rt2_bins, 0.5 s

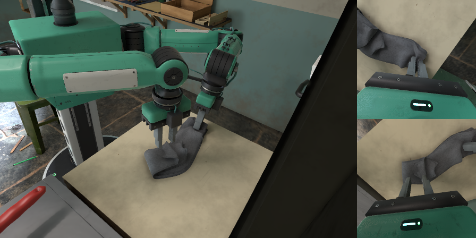R 597 53 959, 0 -1 -100, 4 100 -1, 30. L 548 217 902, -1 -25 -97, -51 83 -21, 7. Base. Camera 964 -215 1399, -60 50 -63, 60 80 6

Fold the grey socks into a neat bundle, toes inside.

0 127 122 129 128 128 128 185 128 128 128 128 128 128 239 128 128 128
